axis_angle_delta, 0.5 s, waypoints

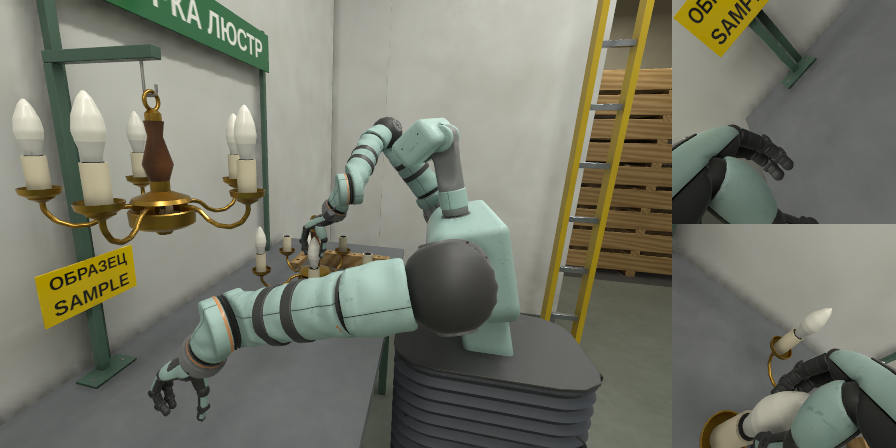R 432 44 212, -1 0 -100, 93 -37 -1, 30, tips 12 18 104, 20 61 105, 5 61 105. L 498 483 86, 0 -1 -100, -100 0 0, 45, tips 12 -10 104, 20 -68 105, 6 -68 105. Base. Camera 162 852 498, 25 -94 -24, -97 -26 2

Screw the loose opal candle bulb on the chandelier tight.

right position: 0.0 0.0 0.1; rotation: -0.06 -0.07 -1.00 5.1; gripper: 3.9; thumb: 0.0 -0.5 0.0; index: 0.0 0.4 0.0; middle: 0.0 0.4 0.0
left position: 0.0 -0.1 0.0; gripper: 4.5; thumb: 0.0 -0.1 0.0; index: 0.0 0.0 0.0; middle: 0.0 0.0 0.0
base: 0.0 0.0 0.0
